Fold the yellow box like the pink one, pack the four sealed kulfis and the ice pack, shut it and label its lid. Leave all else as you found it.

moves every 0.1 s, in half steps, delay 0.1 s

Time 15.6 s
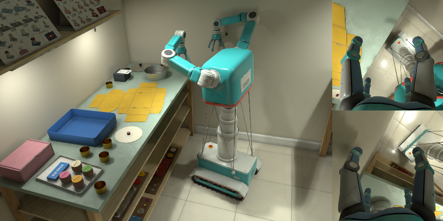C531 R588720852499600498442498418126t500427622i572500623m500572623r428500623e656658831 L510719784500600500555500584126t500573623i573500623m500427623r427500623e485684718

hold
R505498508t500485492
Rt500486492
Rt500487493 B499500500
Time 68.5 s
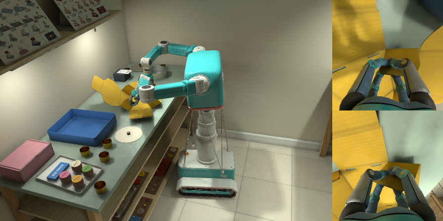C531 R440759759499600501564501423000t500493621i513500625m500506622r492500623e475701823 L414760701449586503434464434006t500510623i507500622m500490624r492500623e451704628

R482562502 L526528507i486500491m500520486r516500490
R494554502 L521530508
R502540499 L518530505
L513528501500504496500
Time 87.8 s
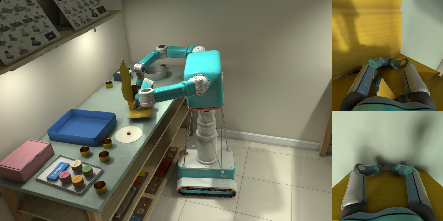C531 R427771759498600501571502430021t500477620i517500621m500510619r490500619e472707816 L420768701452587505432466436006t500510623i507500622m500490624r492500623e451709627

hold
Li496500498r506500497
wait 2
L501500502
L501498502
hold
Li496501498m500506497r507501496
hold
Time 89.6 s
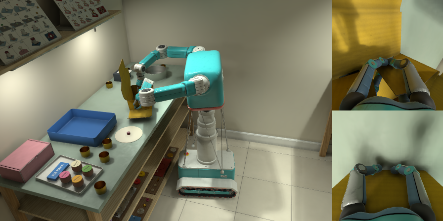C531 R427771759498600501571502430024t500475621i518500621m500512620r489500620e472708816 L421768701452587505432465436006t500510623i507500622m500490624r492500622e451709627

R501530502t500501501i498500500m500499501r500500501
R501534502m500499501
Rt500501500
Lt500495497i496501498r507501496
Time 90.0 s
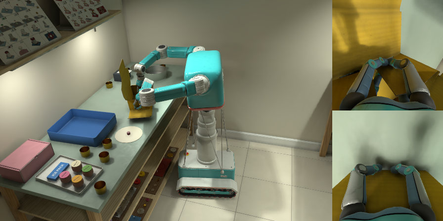C531 R426771759497600501571502430024t500475622i519500622m500512621r488500621e472708816 L421768701452587505432465436006t500510623i507500622m500490624r492500622e451709627

Li496501499m500505498r507501497
L498498501i496501498r507501496
Li496501498r507501496
R504536502i498500499m500500499
Li496501498r507501496
Li496501498r507501496
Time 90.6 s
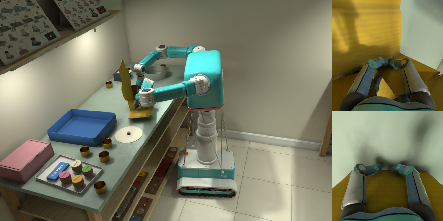C531 R426771759497600501571502430024t500475622i518500622m500512621r488500621e472708816 L421768701452587505432466436007t500510623i507500623m500490624r492500622e451709627

Rm500501500 Li496501498r507501496
Li496501498r507501496
R504538502 Li496501498r507501496
Li496501498r507501496
Li496501498r507501496
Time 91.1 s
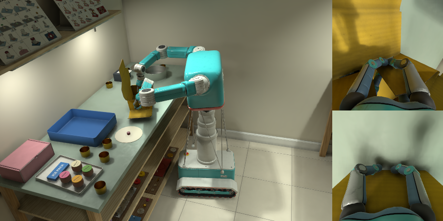C531 R426771759497600501571502430025t500475622i518500621m500513621r488500621e472708816 L421768701452587505431466436007t500510623i507500623m500490624r492500622e451709627

Li496501498r507501496
Rr499500500 Li496501498r507501496
Rr499500500 Li496501498r507501496
Rr500500501 Li496501498r507501496
Rr501500500 Li496501498r507501496
Rr501500500 Li496501498r507501496
Ri499500500 Li496501498r507501496
Li496501498r507501496
Li496502498r507501496
Li496502498r507501496
Li496502498r507501496
Li496502498r507501496
Li496502498r507501496
Li496502498r507501496
Li496502498r507501496
Li496502498r507501496
Li496502498r507501496
Li496502498r507501496
Ri497500499m500499500r501500499 Li496502498r507501496
Li496502498r507501496
Li496502498r507501496
Rm500499500 Li497502498r507501496
Li497502498r507501496
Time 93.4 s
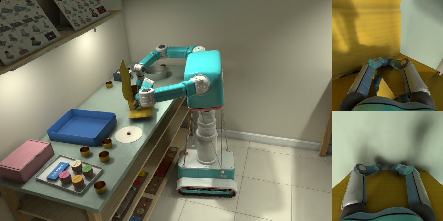C531 R426771759498600501571502430024t500475622i518500622m500512621r488500621e472708816 L421768701452587505432466436007t500509623i508500622m500489624r492500622e451709627

L498500501i496502498r507501496
Li496502499r507501497
Li496502499r507501497
Li497502499r506501497
L498498501500500488500t500498499i499501499m500502499r503500498
L497496499500500474500t500501500i501500500m500499500r500500499
R504528502 L496494500499502465500t500502500i502500500m500498500r498500500
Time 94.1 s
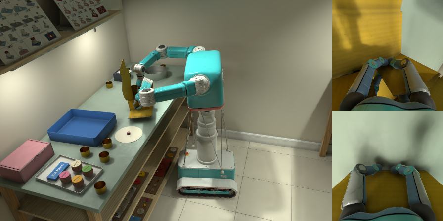C531 R426771759498600501571502430024t500475622i518500622m500512621r488500621e472708816 L421768701457590504430470436007t500510623i508500623m500489624r492500623e451709627

R504516502 L494496499500502462500t500503500i503500500m500497500r497500500
R504514502 L493496500500500462500t500504500i504500500m500496500r496500500
R504512502i498500500 L496494500500498462500t500510500i510500500m500491499r490500500
L501474502499496469500t500517500i518500500m500484499r483500500
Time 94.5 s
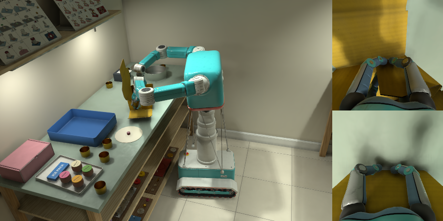C531 R427771759498600501571502430024t500475622i518500622m500512621r488500621e472708816 L421767701483598504424490436016t500514623i512500623m500485624r488500623e451709629

Rr501500500 L504448500498494482500t500522500i524500500m500478499r476500500
L510422496496492490500t500525500i527500501m500475500r473500501
L513410487496488490500t500523500i526500500m500475500r474500500
L515430460501490490500
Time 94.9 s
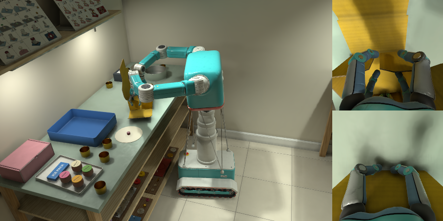C531 R427771760498600501571502430024t500475622i518500622m500512621r488500621e472708816 L422755701496600502426499433067t500541624i538500624m500461624r462500624e450704631

L514466425506494494500m500491499
L514498403510498496500r496500500
L514512399512500500500e550502392
L514518399512500500500
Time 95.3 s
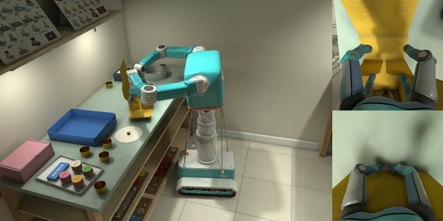C531 R427771760498600501571502430024t500475622i518500622m500512621r488500621e472708816 L425749684500600507429505430090t500552623i551500623m500449623r449500623e455700618

L514518399512500500500
L510516415512500500500
L510512437509500499500
L505506463
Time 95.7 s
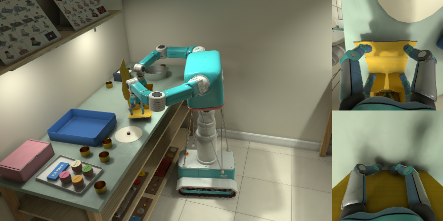C531 R427771760498600501571502430024t500475622i518500622m500512621r488500621e472708816 L427753665500599516429511430090t500552623i551500623m500449623r448500623e468701598

hold
hold
hold
hold
hold
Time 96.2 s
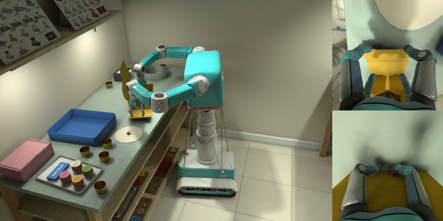C531 R427771760498600501571502430024t500475622i518500622m500512621r488500621e472708816 L428753662500599517429512431090t500552623i551500623m500449623r448500623e471701594

L498500501
hold
hold
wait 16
L503528501500498500500
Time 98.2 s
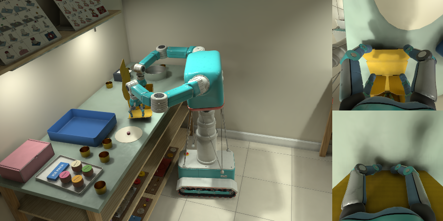C531 R427771760498600501571502430024t500475622i518500622m500512621r488500621e472708816 L428754662500599517429512431090t500552623i551500623m500449623r448500623e471701594

L506558501501496502500
L506564501507496500500
L503550508513498501500
L498526534522500500500
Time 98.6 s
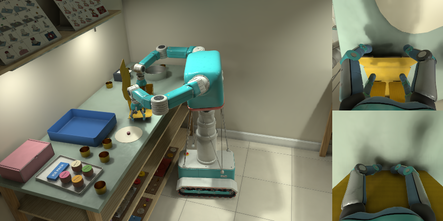C531 R427771760498600501571502430024t500475622i518500622m500512621r488500621e472708816 L428763662500598519431514429090t500552623i551500623m500449623r448500623e471705593

L497504559529500501500
L497492566530500502500
L499490562529500501500
L500492552524500501500
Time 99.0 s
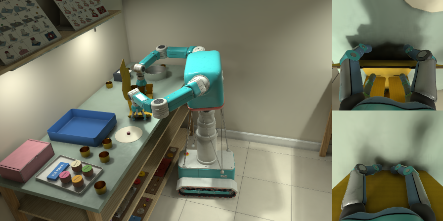C531 R427771760498600501571502430024t500475622i518500622m500512621r488500621e472708816 L428766673499593537430526433090t500552623i552500623m500449623r448500623e471711594

L499492539520500501500
L499482524
L498470515504498500500
L499458517t500499500
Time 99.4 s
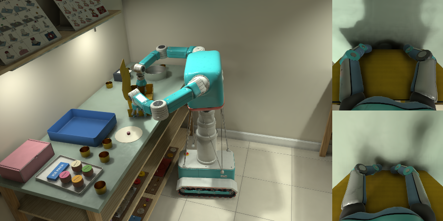C531 R427771760498600501571502430024t500475622i518500622m500512621r488500621e472708816 L428764681499587550430535437090t500552623i552500623m500449623r448500623e470713595

L499450524500500500500
L499446536496500500500
L499448546493500500500i497500501
L498454553493500500500i496500501
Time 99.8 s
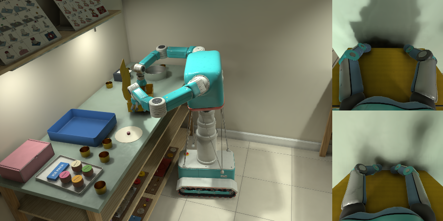C531 R427771760498600501571502430024t500475622i518500622m500512621r488500621e472708816 L428754685499587549431534437091t500553623i554500623m500449623r448500623e467710598

L498462556493500500500t500498500e464474551
L498470556493500500500
L498474556494500502500i496500501
L500482548496500500500
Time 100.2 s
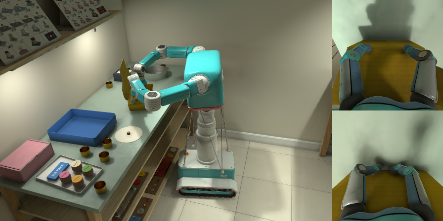C531 R427771760498600501571502430024t500475622i518500622m500512621r488500621e472708816 L428746696499590544431531435090t500552623i553500623m500449623r448500623e460704608

L500486533497500499500i496500500
L500486496
L500484460503500501500i496500500
L503480427506500501500t500501500
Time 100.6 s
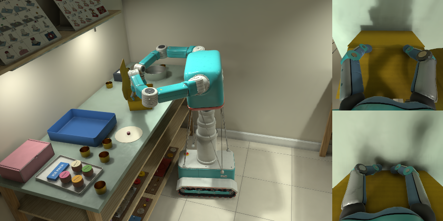C531 R427771760498600501571502430024t500475622i518500622m500512621r488500621e472708816 L428743702499591541431529434089t500551623i551500623m500449623r448500623e457703614

L504476410504500500500i498500500
L503478401
L504484398i501500500
L504494398i502500500
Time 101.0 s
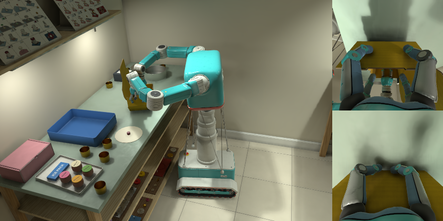C531 R427771760498600501571502430024t500475622i518500622m500512621r488500621e472708816 L428739684499590544431531435090t500552623i549500623m500449623r448500623e466701599

L505500400i503500500
L503504401
L503506408
L501502442
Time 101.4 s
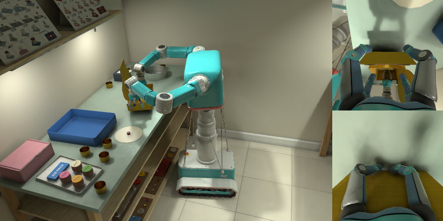C531 R427771760498600501571502430024t500475622i518500622m500512621r488500621e472708816 L428739662499590544431531435090t500552623i551500624m500449623r448500623e479699587

L501500480
hold
hold
hold
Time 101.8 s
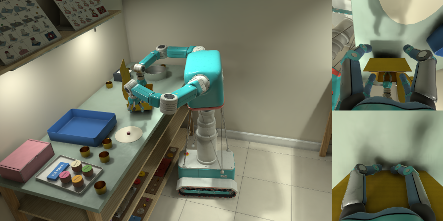C531 R427771760498600501571502430024t500475622i518500622m500512621r488500621e472708816 L429739655499590544431531435090t500552623i552500624m500449623r448500623e484698584

hold
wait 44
L500520507
L501542513
L501560521
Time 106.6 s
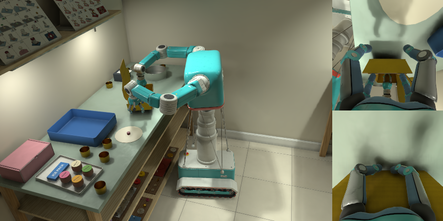C531 R427771760498600501571502430024t500475622i518500622m500512621r488500621e472708816 L429742656499590544431531435090t500552623i552500623m500449623r448500623e484698584

L501562528
L500548548
L497524566
L498514568
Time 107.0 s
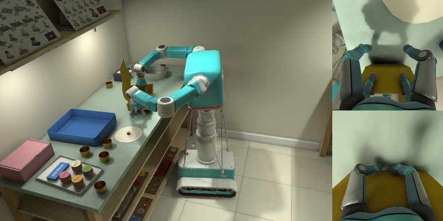C531 R427771760498600501571502430024t500475622i518500622m500512621r488500621e472708816 L429754664499590544431531435090t500552623i552500623m500449623r448500623e480704586

L499512558
L498494553497500499500
L497474554e465490534
L498466556
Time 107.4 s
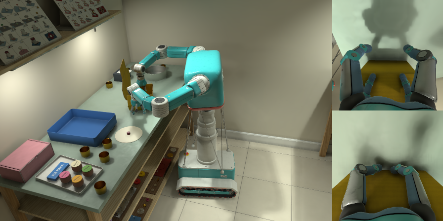C531 R427771760498600501571502430024t500475622i518500622m500512621r488500621e472708816 L428754676499590543430530435089t500552623i552500623m500449623r448500623e472708593

L497466559
L497472562m500499501
L498482560
L498492560
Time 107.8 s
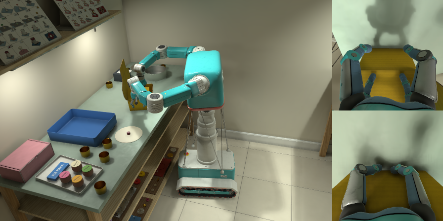C531 R427771760498600501571502430024t500475622i518500622m500512621r488500621e472708816 L428748689499591542431530435089t500552623i552500623m500449623r449500623e464705601

L498498560m500498500
L497502559
L498506553m500497500
L500508540498498501500m500497500
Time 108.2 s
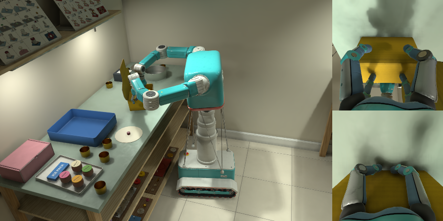C531 R427771760498600501571502430024t500475622i518500622m500512621r488500621e472708816 L428748701500590543431530435090t500552623i552500623m500449624r449500623e458706611

L500506526m500499500
L499504513
Lm500501500
Lr499500500
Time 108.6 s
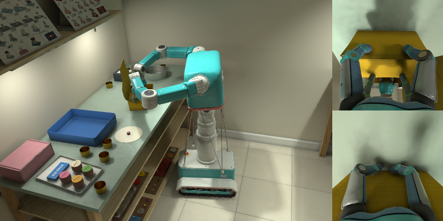C531 R427771760498600501571502430024t500475622i518500622m500512621r488500621e472708816 L428749706499591542431530434091t500552623i552500623m500447624r449500623e455707616

Li499500500
hold
Lm500502500
Lm500502499
hold
Li498500499m500502499
Lm500501500
Lm500500501
Li499500500
hold
Lt500499500i498500501m500502500r502500500
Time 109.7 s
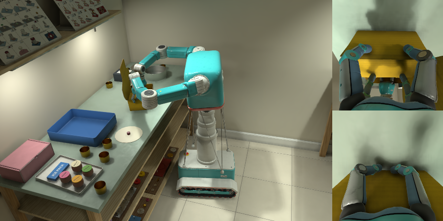C531 R427771760498600501571502430024t500475622i518500622m500512621r488500621e472708816 L428749706499591542431530434090t500552623i552500622m500449623r448500623e455707616

L499506503490500499500t500490500m500510500r510500500
L500516504478500500500t500488500i499500501m500512500r512500500
L500522504471502499500t500502500m500512500r512500500
L502526503470502498500m500512500r512500500
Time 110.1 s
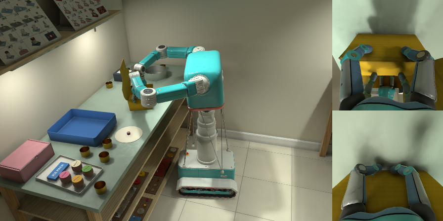C531 R427771760498600501571502430024t500475622i518500622m500512621r488500621e472708816 L428751706499594533431523431077t500546623i551500623m500456623r455500623e454706619

L502528503470500498500m500512500r512500500
L500530500468500499500i501500500m500512500r512500500
L500528500469500501500m500513500r512500500
L501526497472500501500t500498500i499500500m500503500
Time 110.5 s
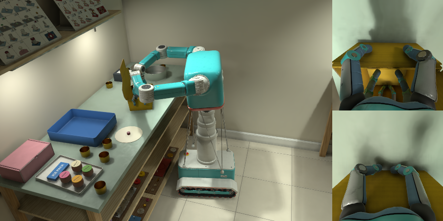C531 R427771760498600501571502430024t500475622i518500622m500512621r488500621e472708816 L428758706500599511431508428070t500551623i551500624m500468624r467500623e451704629

L501526494481500500500t500492499i490500499m500508497r507500497
L500522496492500498500
L501520494t500495500i493500500m500504498r503500498
L500518493
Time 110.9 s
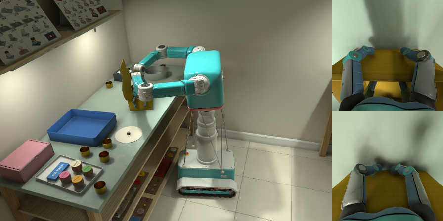C531 R427771760498600501571502430024t500475622i518500622m500512621r488500621e472708816 L428763705500600500431500428056t500544623i543500623m500475621r474500621e449704636

L500518493
L500518493r501500500
L501516490t500499500i498500500m500503500r502500500
L500512488t500498500i497500500m500504499r503500499
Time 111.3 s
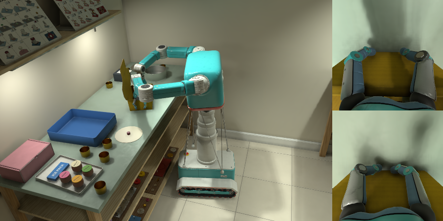C531 R427771760498600501571502430024t500475622i518500622m500512621r488500621e472708816 L428766704501600500431500428055t500543623i542500623m500475621r474500621e449706635

L501508490t500497499i496500499m500506498r505500498
L501506490t500496499i495500499m500507497r506500498
L501504490i495500499m500508497r507500498
L501502490t500497500i495500500m500508497r508500498
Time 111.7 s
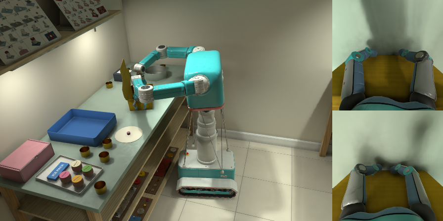C531 R427771760498600501571502430024t500475622i518500622m500512621r488500621e472708816 L428768703501600500431500428050t500540622i537500623m500476621r476500621e450707634

Lt500497500i495500499m500509497r509500497
L498500494t500496499i495500499m500510496r510500496
L498500494i495500499m500511496r510500496
Lt500497499i495500499m500512495r511500495
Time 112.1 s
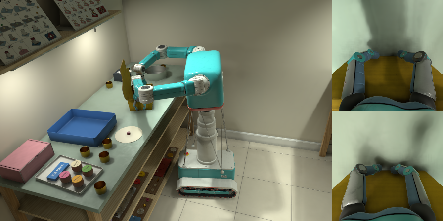C531 R427771760498600501571502430024t500475622i518500622m500512621r488500621e472708816 L428768702501600500430500428044t500536622i532500622m500478620r478500620e450707633

Lt500497500i495500499m500512495r511500495
Lt500496500i495500499m500512494r511500495
Li496500499m500512494r511500495
Lt500497499i496500499m500512494r511500495
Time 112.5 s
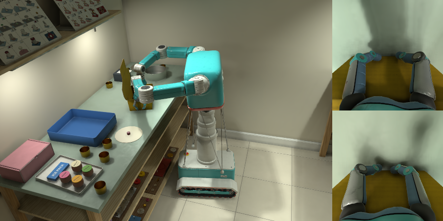C531 R427771759498600501571502430024t500475622i517500622m500512621r488500621e472708816 L428768702501600500430500428036t500532621i526500621m500482619r482500619e450707633

Lt500497499i495500498m500512493r512500494
Lt500497499i494500498m500513493r512500494
L500500493t500497499i494500498r512500494
L500510493t500497499i493500497m500512493r512500493
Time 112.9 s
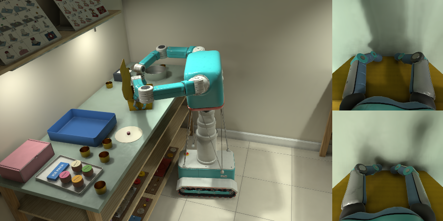C531 R427771759498600501571502430024t500475622i517500622m500512621r488500621e472708816 L428768702501600500430500428029t500528620i524500620m500486618r485500618e450707633

L498518494t500499500i496500499m500509495r508500495
L500524496t500491498i489500496m500512496r512500496
L500532496t500493499i493500498m500512498r511500498
L500536496t500497500i496500499m500508500r507500500
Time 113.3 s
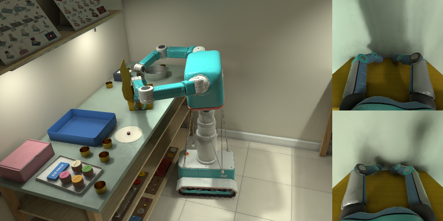C531 R427771759498600501571502430024t500475622i517500622m500512621r488500621e472708816 L428770702500600500430500428016t500523619i522500619m500493615r493500615e450708633

L501538497t500498501i495500500m500508500r507500500
L501536497t500499501i496500500m500507499r506500499
L501536497i497500500m500506498
Lr505500498
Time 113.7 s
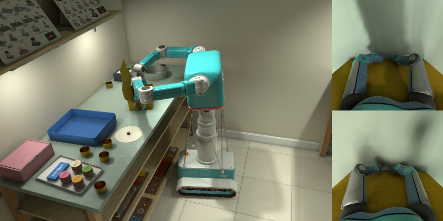C531 R427771759498600501571502430024t500475622i517500622m500512621r488500621e472708816 L428770702500600499431499428014t500522620i522500620m500494620r493500619e450709634

Lt500500499i498500500m500505497
Lt500500499r504500498
Lt500501500
Lt500497500i496500499m500507497r507500497
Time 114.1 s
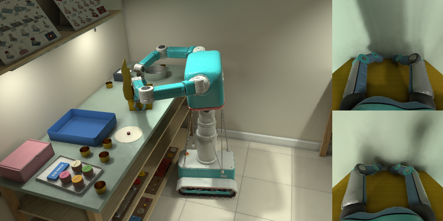C531 R427771759499600501571502430024t500475622i517500622m500512621r488500621e472708816 L428770702500600499431499428015t500523620i522500620m500494620r493500620e450709634

hold
hold
hold
hold
Lr506500497
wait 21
R502508503499500498500 L502522496
R504504502 L502510496
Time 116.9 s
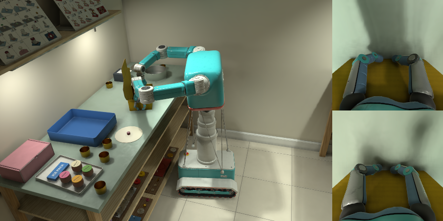C531 R427771759499600501571502430024t500475622i517500622m500512621r488500621e472708816 L428770702500600499431499428014t500522621i522500620m500494620r493500620e450709634

R507500503499504498500 L500504496502502499500
R509500504499506498500 L495500496503506501500
R514500503499510498500 L491500496503510501500
R517500504498514501500 L485500498503514501500t500499500
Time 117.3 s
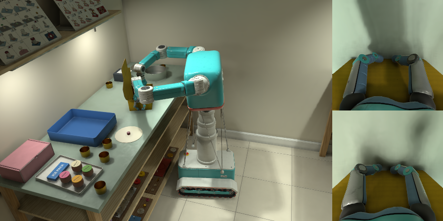C531 R428771760500600501569501428024t500475622i517500622m500512621r487500622e472708816 L427770702500600499428499430014t500521621i521500620m500493621r493500621e450708633

R518500503498516501500 L483500499503516501500
R517500501500516500500 L483500499502514499500
R513500501499512498500 L487500499502512499500
R511500502499508498500 L492500498503508501500
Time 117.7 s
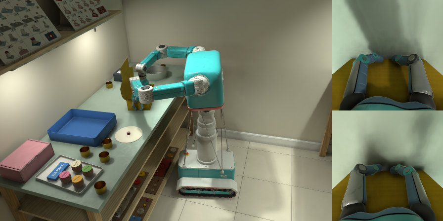C531 R431771759500600501561501420025t500475622i517500622m500513621r487500622e472708818 L424770702500600499422499438014t500521621i521500620m500493621r493500621e450708634

hold
R504500502500502500500
hold
hold
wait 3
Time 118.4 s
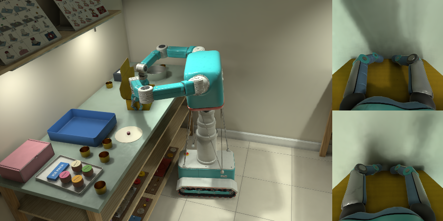C531 R432771759500600501558501419025t500475622i517500622m500513621r487500622e473708818 L423770702500600499420500440014t500521621i521500620m500493621r493500621e450709635

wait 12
R502498499500500500500 L502498499500500500500
hold
Lt500498499
hold
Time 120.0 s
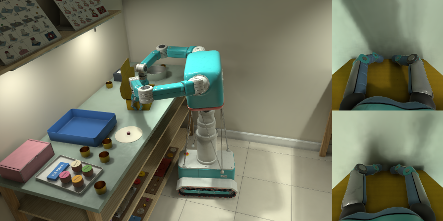C531 R432771759500600501558501419025t500475622i517500622m500513621r487500622e473708818 L424770702500600499420499440014t500521621i521500620m500493621r493500621e449708635

L502498499500500500500
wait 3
Rm500499500r501500500 Lt500499499i498500499m500505497r505500497
R501498502t500496501i506500501m500507501r494500501 L499498498t500499500i499500500m500502499r501500499
R502500503t500489501i517500501m500520502r481500501 L499500498503500501500t500501500i501500500m500499500r499500500
Rt500486501i522500501m500526501r474500501 L499500498t500502500i502500500m500497500r497500500
Rt500489501i518500501m500521501 Lt500504500i504500500m500497500r497500500
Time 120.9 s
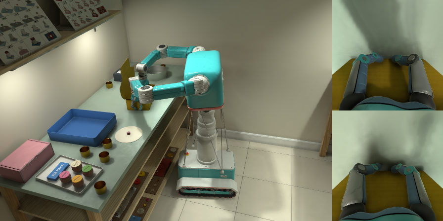C531 R432771760500600501558501419036t500470623i522500623m500520623r481500623e473708818 L423770702500600500420500440016t500521621i522500621m500492621r492500621e450709635

Rt500494500i511500500r487500500 Lt500505500i505500500m500495500r495500500
Lt500514502i515500502m500476501r477500502
Lt500518502i519500502m500471502r472500502
Lt500513501i514500501m500476501r476500501
